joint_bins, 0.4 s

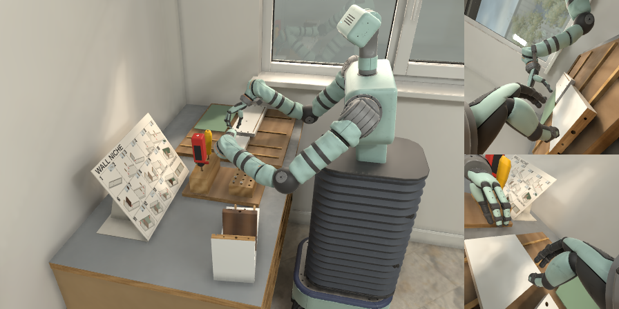R joints 38 13 -2 96 63 -98 31, 569 -119 98, 0 26 -96, 91 40 11, 20, tips 13 23 105, 20 55 106, 6 56 105. L joints 45 30 -32 79 122 -58 -62, 548 21 95, 24 -57 -79, 0 81 -59, 48, tips 12 -9 104, 20 -69 105, 6 -70 106. Torso joints 242. Base. Camera 173 1399 912, 22 -82 -52, -97 -25 -2

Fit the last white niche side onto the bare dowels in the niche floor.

125 128 127 124 124 137 121 62 128 128 128 128 128 128 128 128 128 128 125 129 123 129 127 123 152 128 128 128 128 128 128 128 128 128 128 128 128 128
